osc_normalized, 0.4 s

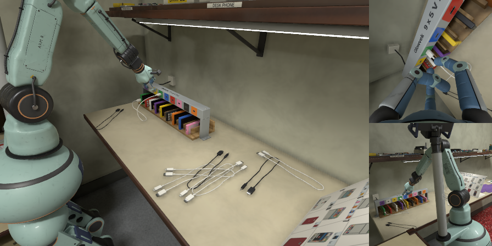R 527 155 190, 60 24 -76, -79 1 -62, 26, tips 0 29 102, 15 9 146, -15 9 146. Base. Camera 2 -806 536, 54 70 -46, 80 -60 1

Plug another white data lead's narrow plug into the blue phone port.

[-0.213, -0.516, 0.041, -0.303, -0.173, 0.676, 0.63, 0.000, 0.000, 0.000, 0.000, 0.000, 0.000, 0.000, 0.000, 0.000, 0.000, 0.000, 0.000]
